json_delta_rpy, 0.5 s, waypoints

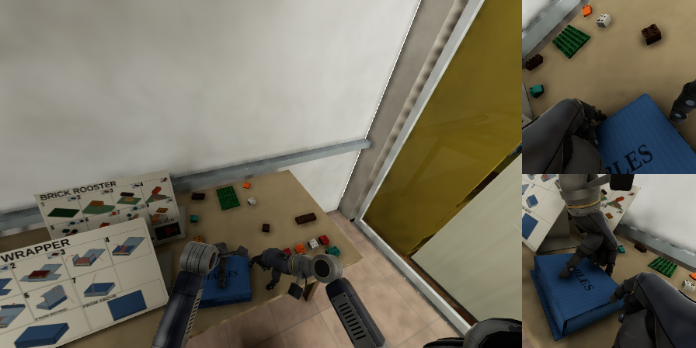R 372 -23 815, -8 45 -89, 73 63 25, 49, tips 15 3 125, 15 90 125, 6 44 75, -10 40 66, -21 39 60. L 413 100 800, -19 -8 -98, -98 -4 19, 72, tips 10 13 122, 15 -105 124, 6 -44 75, -10 -40 66, -21 -39 60. Base. Camera 118 -8 1443, 79 -6 -61, -7 -100 0

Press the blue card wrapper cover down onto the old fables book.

{"right": {"position": {"x": 10.3, "y": 3.5, "z": -7.9}, "rotation": {"roll": 5.8, "pitch": 13.5, "yaw": -12.6}, "grip": 0.50, "thumb": {"thumb_x": -0.1, "thumb_y": -0.1, "thumb_z": 0.0}, "index": {"index_x": 0.8, "index_y": 0.3, "index_z": 0.2}, "ring": {"ring_x": 0.9, "ring_y": 1.0, "ring_z": -0.4}, "little": {"little_x": -0.1, "little_y": 0.1, "little_z": -0.5}}, "left": {"position": {"x": -0.9, "y": 3.1, "z": -5.7}, "rotation": {"roll": -0.1, "pitch": -0.4, "yaw": -0.3}, "grip": 0.60, "thumb": {"thumb_x": -1.2, "thumb_y": -7.1, "thumb_z": 2.2}, "index": {"index_x": 0.1, "index_y": -0.2, "index_z": 0.1}, "middle": {"middle_x": 0.3, "middle_y": 0.0, "middle_z": -0.2}, "ring": {"ring_x": 0.8, "ring_y": -0.5, "ring_z": 0.1}, "little": {"little_x": 0.6, "little_y": -0.8, "little_z": 0.0}}, "base": {"forward": 0.2, "left": -0.5, "turn_left": 0.0}}
